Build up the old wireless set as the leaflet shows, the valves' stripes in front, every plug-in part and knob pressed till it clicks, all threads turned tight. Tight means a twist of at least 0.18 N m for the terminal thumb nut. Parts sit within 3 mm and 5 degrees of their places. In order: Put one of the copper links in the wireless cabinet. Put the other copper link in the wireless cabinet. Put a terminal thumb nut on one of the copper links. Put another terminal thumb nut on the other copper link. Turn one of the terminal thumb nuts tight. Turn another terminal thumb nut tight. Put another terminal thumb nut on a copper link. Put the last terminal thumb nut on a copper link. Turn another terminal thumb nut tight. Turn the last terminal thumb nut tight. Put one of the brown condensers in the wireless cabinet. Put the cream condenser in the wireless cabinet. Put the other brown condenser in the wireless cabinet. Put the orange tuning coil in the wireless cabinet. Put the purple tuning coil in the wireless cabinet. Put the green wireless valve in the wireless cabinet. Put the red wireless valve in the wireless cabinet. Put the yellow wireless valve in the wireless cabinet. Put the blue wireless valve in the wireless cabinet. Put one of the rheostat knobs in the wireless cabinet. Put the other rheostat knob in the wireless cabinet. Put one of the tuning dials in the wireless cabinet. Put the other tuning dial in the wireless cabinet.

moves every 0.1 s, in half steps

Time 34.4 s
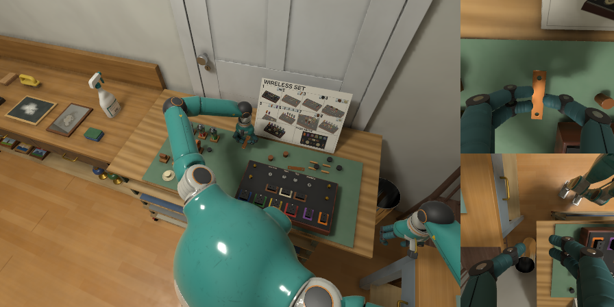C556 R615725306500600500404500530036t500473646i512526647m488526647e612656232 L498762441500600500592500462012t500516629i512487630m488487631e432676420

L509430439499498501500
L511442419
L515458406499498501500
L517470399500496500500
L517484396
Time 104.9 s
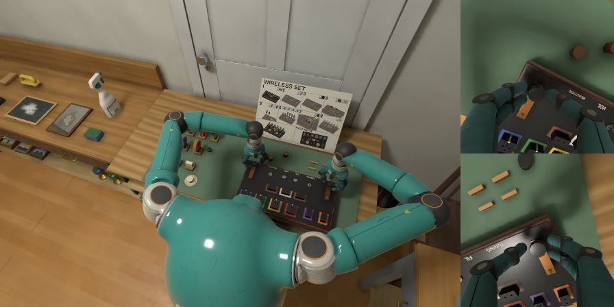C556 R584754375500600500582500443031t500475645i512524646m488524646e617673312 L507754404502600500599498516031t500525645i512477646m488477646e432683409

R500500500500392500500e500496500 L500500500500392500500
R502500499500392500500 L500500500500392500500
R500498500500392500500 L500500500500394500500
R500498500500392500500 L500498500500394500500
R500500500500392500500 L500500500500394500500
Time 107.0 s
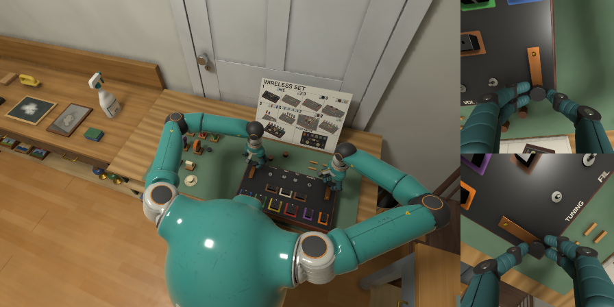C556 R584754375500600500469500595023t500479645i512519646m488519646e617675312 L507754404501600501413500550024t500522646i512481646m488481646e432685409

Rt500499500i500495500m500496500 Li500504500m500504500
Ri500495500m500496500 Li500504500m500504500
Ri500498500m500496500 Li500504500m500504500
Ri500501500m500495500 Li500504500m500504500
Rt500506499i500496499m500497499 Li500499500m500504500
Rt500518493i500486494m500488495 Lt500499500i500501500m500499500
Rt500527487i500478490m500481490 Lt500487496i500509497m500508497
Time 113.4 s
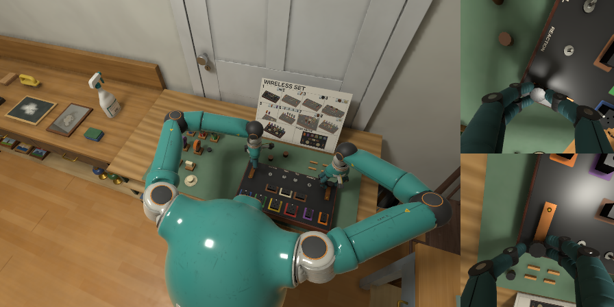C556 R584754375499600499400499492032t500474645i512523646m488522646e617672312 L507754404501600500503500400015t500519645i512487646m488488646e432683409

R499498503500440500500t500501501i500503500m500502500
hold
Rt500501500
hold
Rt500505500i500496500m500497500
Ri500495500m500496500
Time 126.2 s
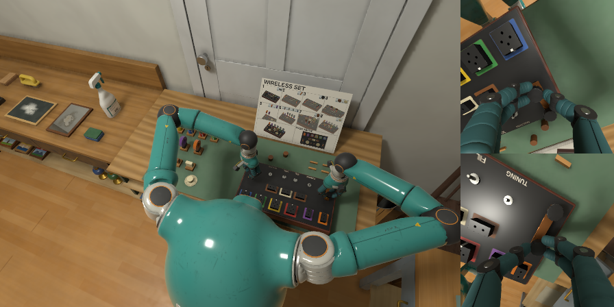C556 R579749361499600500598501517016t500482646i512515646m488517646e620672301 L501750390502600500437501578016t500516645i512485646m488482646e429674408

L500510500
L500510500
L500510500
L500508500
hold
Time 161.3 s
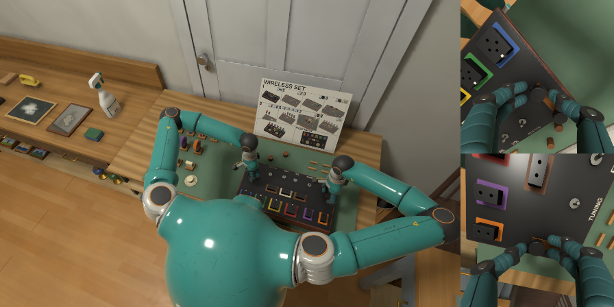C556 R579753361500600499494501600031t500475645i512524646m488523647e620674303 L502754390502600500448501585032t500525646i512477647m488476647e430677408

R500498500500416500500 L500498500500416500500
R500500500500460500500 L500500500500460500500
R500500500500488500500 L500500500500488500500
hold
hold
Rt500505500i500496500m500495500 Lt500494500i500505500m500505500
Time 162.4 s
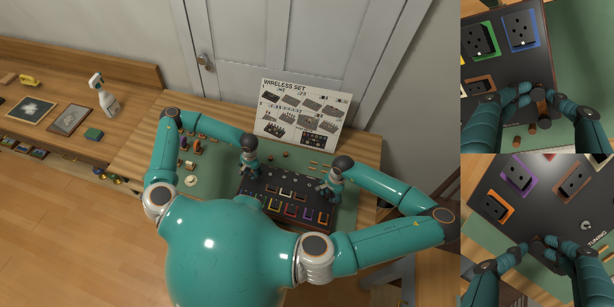C556 R579753361501600500456501590023t500478646i512519646m488517647e620674303 L502753390502600501419501559021t500521646i512483647m488483647e430677408

Ri500496501m500495500 Li500506500m500505500
Ri500495500m500499500 Lt500493498i500504499m500504499
Ri500494500 Lt500481492i500512494m500512494
Ri500494500 Lt500470486i500520490m500520490
Rt500507498i500495498m500494498 Lt500468483i500523488m500523488
Rt500519493i500487494m500485494 Lm500523489
Rt500529486i500479489m500477489
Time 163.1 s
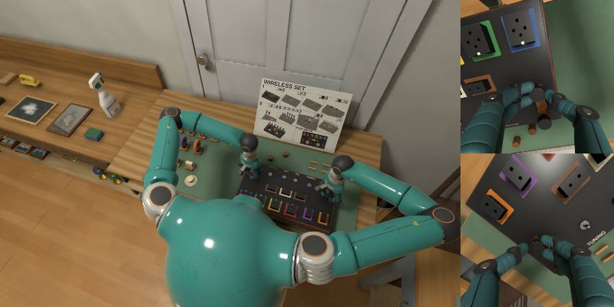C556 R579753361500600500456501590016t500480645i512512647m488513646e620674303 L502754390502600501419501559015t500518645i512487646m488486646e430677408

Rt500528486i500479489 Lt500470484
R502500499500516500500t500522490i500484492m500482492 L502498499500516500500
R502500499500542500500t500520491m500483493 L502498499500542500500
R502500499500568500500i500484493 L502498499500568500500
R502500499500590500500e499496503 L500498500500590500500
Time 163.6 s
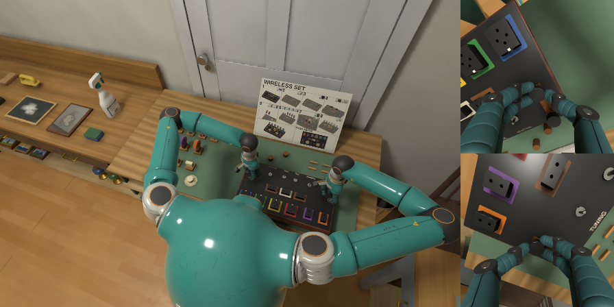C556 R579753361500600500492500600015t500480645i512512646m488513646e620674302 L501754390502600500447501585015t500518645i512487646m488486646e430678409

R502500499500602500500 L500498500500602500500e502494499
R502500499500604500500t500522490i500483492m500482492 L501498497500604500500
R502500499500606500500t500525488i500481491m500479491 L501498497500606500500
R500500500500606500500t500528486i500478489m500477489 L499498498500606500500
R500500500500606500500t500529485m500476488 L499498498501606502500e504494500
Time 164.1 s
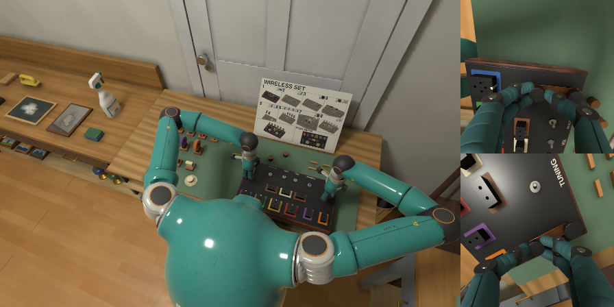C556 R579753361500600499578501562015t500481645i512512646m488513646e620674302 L501754390502600499540500592015t500518645i512487646m488486646e430677409

R499500498500606500500t500524489i500481491m500480491 L499498498501606502500
R499498498500606500500t500520491i500484493m500483493e501494497 L499498498500608500500
R499498498500606500500t500523489i500482491m500481491 L499498498500608500500
R499500498500606500500t500522490i500482492m500481492 L499498498500606500500e502494499
R499500498500606500500t500520491i500484493m500483493 L499498498500606500500
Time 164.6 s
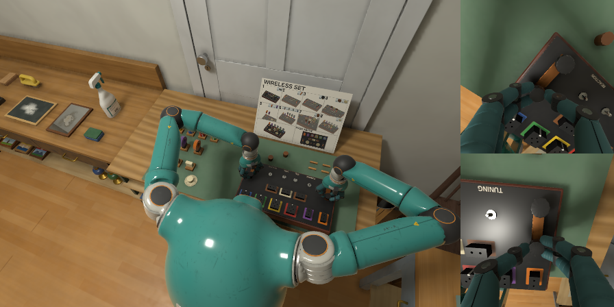C556 R579753361499600499595500469015t500480645i512512646m488513646e620674302 L502754390500600499598500518015t500518645i512487646m488486646e431677409

R499500498500606500500 L499498498500606500500
R497500499500608500500t500523489i500482491m500481491 L497498499500608500500
R497500499500606500500t500526487i500480490m500478490e500496500 L497498499500606500500e500494500
R498498501500606500500t500529485i500477488m500476488 L497498499500606500500
R498498501500606500500 L497498499500606500500
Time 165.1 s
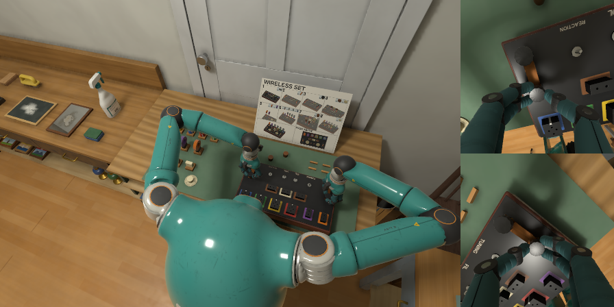C556 R579753361499600499527500404015t500481645i512512646m488513646e620674302 L502754390500600500569500427015t500518645i512487646m488487646e431676409

R498500501500606500500t500526488i500480490m500478490 L498498501500606500500
R498500501499604498500t500528485i500477488m500476488 L498498501500606500500e502494499
R498498501499606498500e499494503 L500498500500606500500
R498498501502606499500 L500498500500606500500
R498500501502606499500 L500498500500606500500
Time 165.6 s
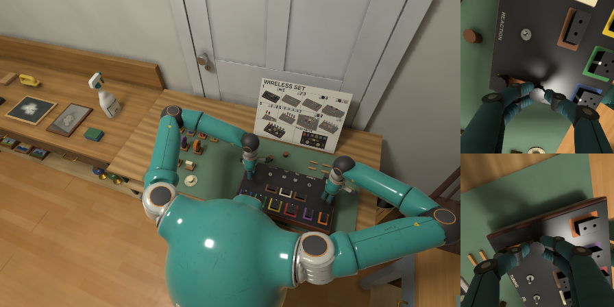C556 R579753361500600500442500418015t500481644i512512646m488513646e620674302 L502754390500600501487501401015t500518645i512487646m488487646e431676408

R498500501500590500500 L498498501500590500500
R500500500500474500500 L500500500500474500500
hold
hold
R500500500500498500500
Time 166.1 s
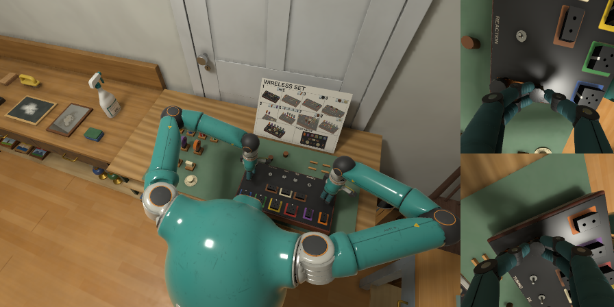C556 R579753361499600500436500423015t500481644i512512646m488513646e620675302 L502754390500600501479501402014t500518645i512488646m488486646e431677408

hold
R500500500500504500500t500524489i500480491m500479491
R500500500500514500500t500520492i500484493m500483493
R500500500500528500500
R498500501499546498500e501494502
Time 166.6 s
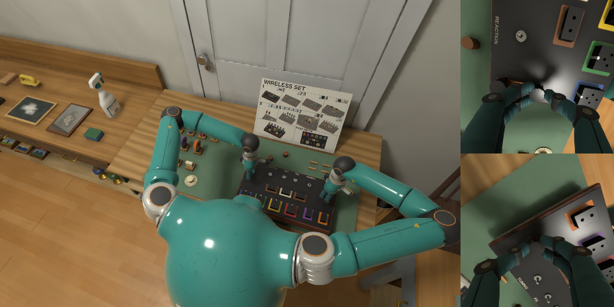C556 R579753361499600500425500434015t500480645i512512646m488513646e620675301 L502754390500600501479501402014t500518645i512488646m488486646e431676408

R498500501499564498500
R498500501500582500500
R498500501500596500500
R498500501500602500500
R498500501500600500500e499496503
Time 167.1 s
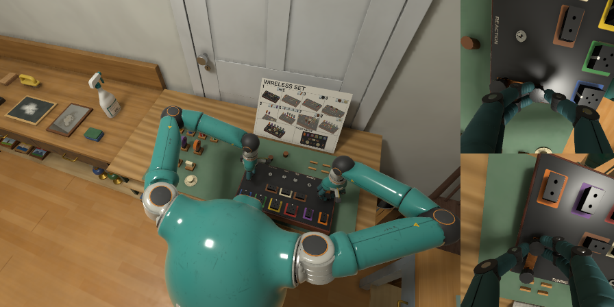C556 R579753361500600500400500500015t500480645i512512646m488513646e620675302 L502754390500600501479501402014t500518645i512488646m488486646e431677409

R498500501500600500500t500523490i500482492m500481492
R498500501500588500500t500526487i500480490m500479490
R498500501500554500500t500529485i500478489m500476489
Ri500479489m500476488
R500500500500492500500 L500500500500500500500
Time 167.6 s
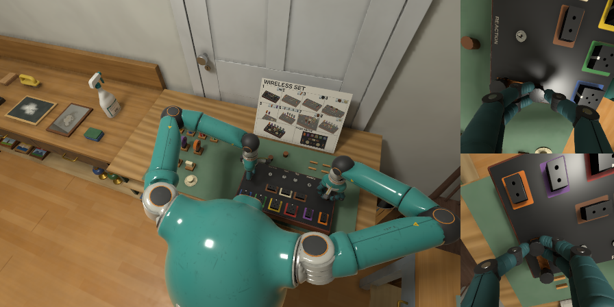C556 R579753361500600500417500556015t500480645i512511646m488513646e620675302 L502754390500600501479501402014t500518645i512488646m488486646e431676408

hold
hold
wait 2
R500500500500500500500t500518492i500487494m500485494
R500500500500496500500t500503499i500498499m500497499
R500500500500484500500t500499500i500501500m500501500
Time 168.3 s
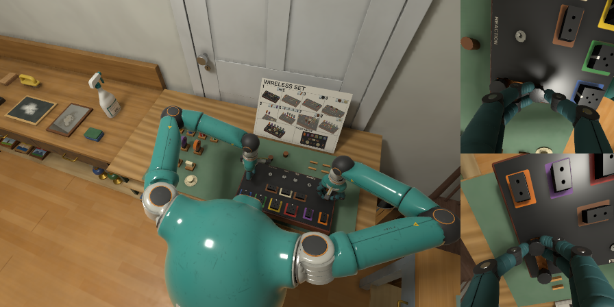C556 R579753361500600500414500551016t500480645i512512646m488513646e620675302 L502754390500600501478501402014t500518645i512488646m488486646e431676408

R502500499500468500500t500498500i500502500m500502500
R502500499500438500500t500497500i500503500m500503500
R500500500500408500500t500495500i500508500m500508500
R500500500500392500500t500495500i500510500m500510500
R500500500500396500500t500498500i500508500m500507500e500494500
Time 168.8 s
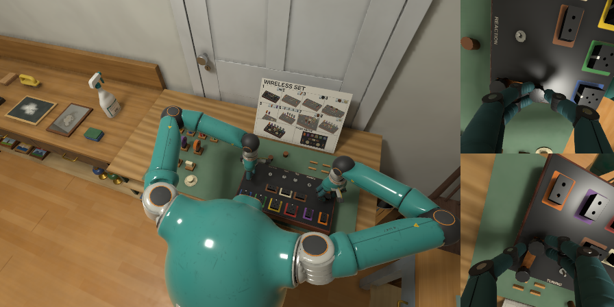C556 R579753361500600500401500488029t500474645i512520646m488521647e620675302 L502754390500600501478501402014t500518645i512488646m488486646e431676408

R500500500500436500500t500501500i500504500
R500500500500478500500 Lt500471485m500524488
hold
hold
Rt500503500i500496500m500496500
Rt500504500i500495500m500495500
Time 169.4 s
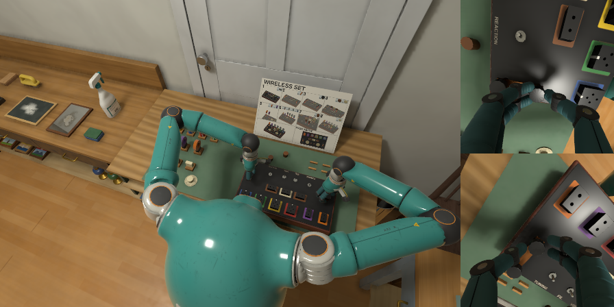C556 R579753361500600500408500461031t500475645i512523646m488523647e620674302 L502754390500600501478501402014t500518645i512488646m488486646e431677409

Rt500504500m500495500
Rt500504500i500495500m500495500
Rt500499500i500495500m500495500
Rt500499500i500495500m500495500
Ri500495500m500495500
Ri500495500m500495500
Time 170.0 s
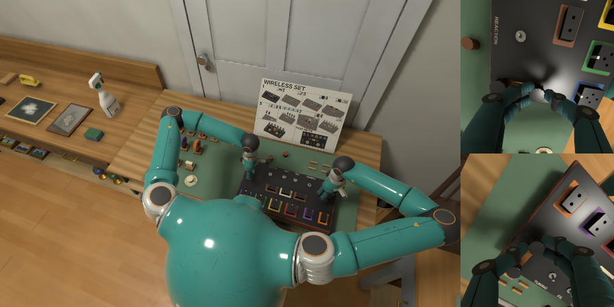C556 R579753361500600500408500461020t500477645i512514647m488514647e620674302 L502754390500600501478501402014t500518645i512488646m488486646e431677409

Rt500505499i500496499m500496499
Rt500517494i500488495m500488495
Rt500528487i500480490m500480490
Rt500530485i500477488m500477488
R501500502500502500500i500476488m500476488 L500500500500500500500
R500498500500514500500t500529485 L500500500500514500500
R500498500500530500500 L500500500500528500500
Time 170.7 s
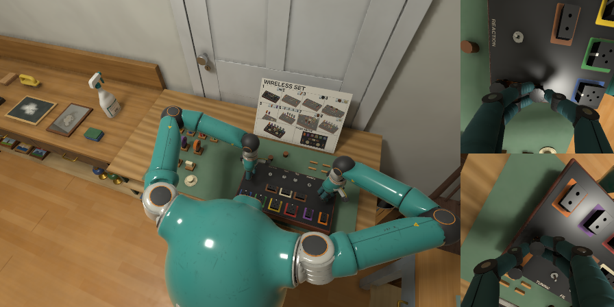C556 R579753361500600500405500468015t500481644i512513646m488513646e620674302 L502754390500600501471501404014t500518645i512487646m488486646e431677409

R501498502500536500500i500477489 L500500500500534500500
R501498502500536500500 L500500500500534500500
R501498502500524500500 L500500500500522500500
hold
hold
R500498500t500522490i500482492m500482492 Lt500477490i500518492m500518492
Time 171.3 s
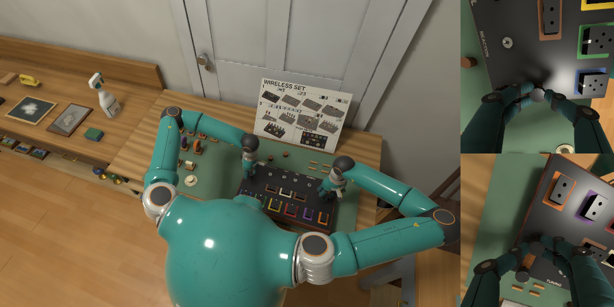C556 R579753361499600500401499487015t500481644i512513646m488513646e620675302 L502754390500600501454501411015t500518645i512487646m488487646e431677409

Rt500508498i500494498m500494498 L500498500t500492497i500506498m500506498
R500496500t500499500i500501500m500501500 Lt500501500i500499500m500499500
R500494500t500498500i500502500m500502500 L500494500t500502500i500498500m500498500
R500480500t500497500i500503500m500503500 L500478500500500500500t500503500i500497500m500497500
R500460500t500496499i500503499m500503499 L494462500500492500500t500503500i500497500m500496500
R506442498t500494500i500510500m500509500 L466462511500468500500t500506500i500491500m500491500
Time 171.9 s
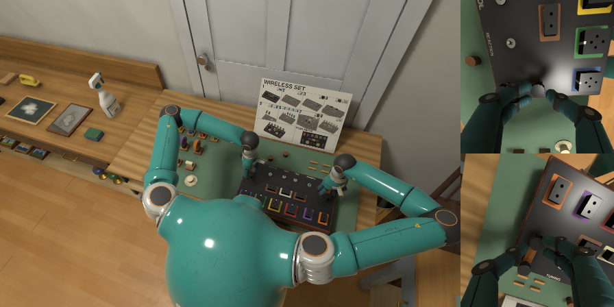C556 R579749361500600500401500488022t500477645i512516646m488516646e620673301 L501749390500600502456502410022t500522645i512483647m488483646e430674408

R513428495t500497500i500509500 L436470522500444500500t500504500
R534420487t500499501 L413482530500428500500i500494500e407476486
R556418479m500503500 L399490533498418501500e397478477
R578432469 L394494535498412501500
R591452464 L392498536500412500500
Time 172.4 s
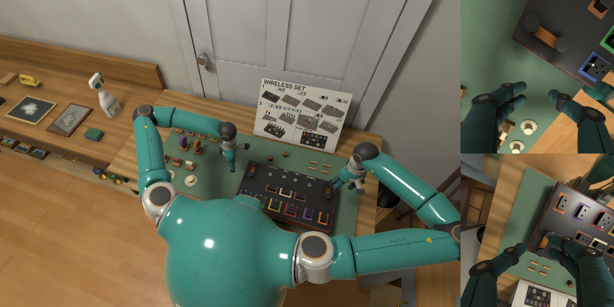C556 R590729357500600500401500488034t500474645i512525646m488524647e620664288 L478744398500600501521501402034t500526645i512475647m488475646e405669403

R589472464 L392500536500412500500
R577484471 L394500536500414500500
R562494477499500498500 L394500536498412501500
R549498482 L392502536498412501500
R526500490 L393504538501414502500e432486438
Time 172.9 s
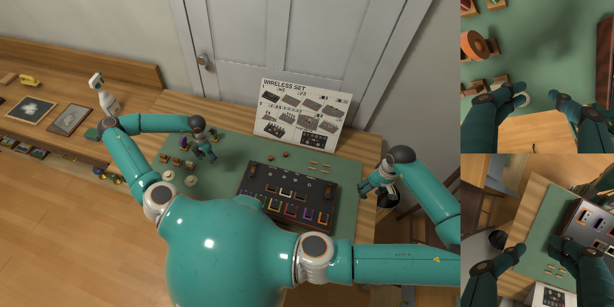C556 R610724350500600500401500488034t500474645i512525646m488525647e618661275 L449745408500600500586499449034t500526645i512475647m488475646e379666388

R507500497 L393504538501412502500e440482437
L394506537500412500500
L394506535500414500500
L394512535500414500500
L394512537500412500500
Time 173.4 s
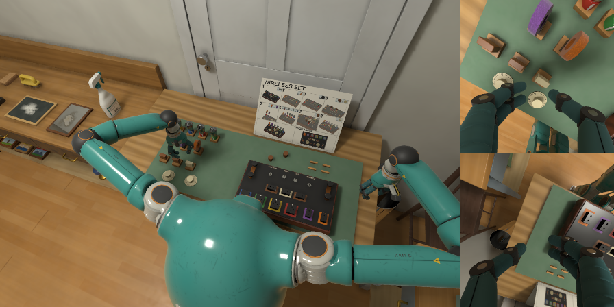C556 R610724349500600500401500488034t500474645i512525646m488525647e618661275 L423746417501600499598500520034t500526645i512475647m488475646e366663372

L394516537500412500500
L397520534501416502500
L409528530501424502500
L424536526503432501500
L453540518503450501500
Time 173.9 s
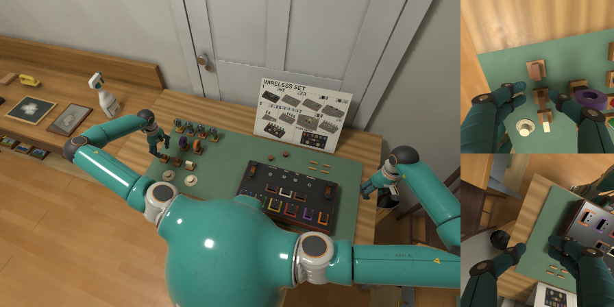C556 R610724349500600500401500488034t500474645i512525646m488525647e618661275 L395753427501600500551499586034t500526645i512475647m488475646e362664366

L476540509500466500500
L491526504500482500500
hold
hold
hold
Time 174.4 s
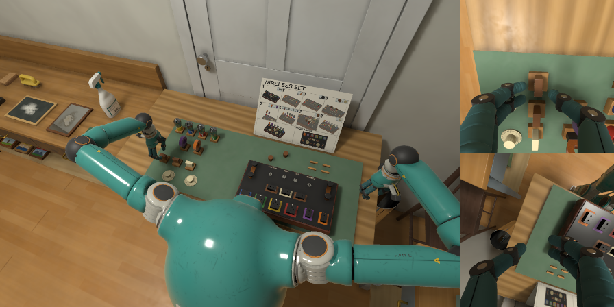C556 R610724349500600500401500488034t500474645i512525646m488525647e618661275 L392759428501600501536499593034t500526645i512475647m488475646e362665368

L501516502t500498500i500502500m500502500
L500532506t500496499i500504499m500503499
L500534504t500498500i500502500m500502500
L500526500t500495499i500504499m500504499
L500514500t500501500i500499500m500499500
